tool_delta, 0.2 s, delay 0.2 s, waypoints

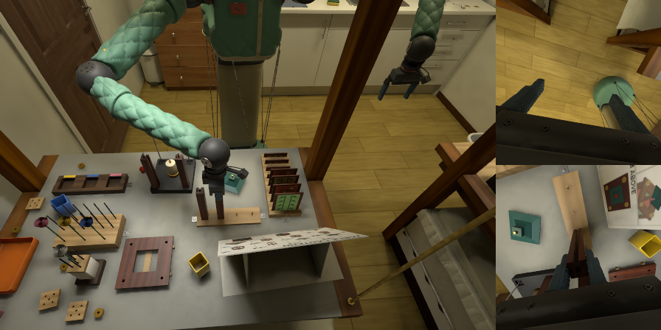R -76 756 484, 0 100 0, 7 0 -100, 26. L 649 653 927, 0 100 0, -99 0 -13, 110. Base. Camera 937, 3 78 63, 100 -3 0

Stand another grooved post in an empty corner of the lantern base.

R500500480500500501484 L500500500500500500500 B500500500
